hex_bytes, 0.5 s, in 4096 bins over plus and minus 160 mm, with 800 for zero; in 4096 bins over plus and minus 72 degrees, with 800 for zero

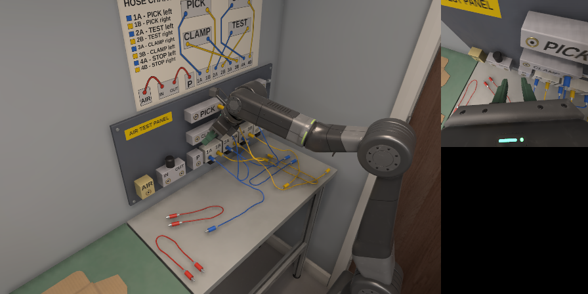R -41 540 829, -57 79 23, 37 0 93, 28. Base. Camera 804, 0 57 82, 100 0 0

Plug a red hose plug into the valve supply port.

6963F0D6A996809606BE2800800800
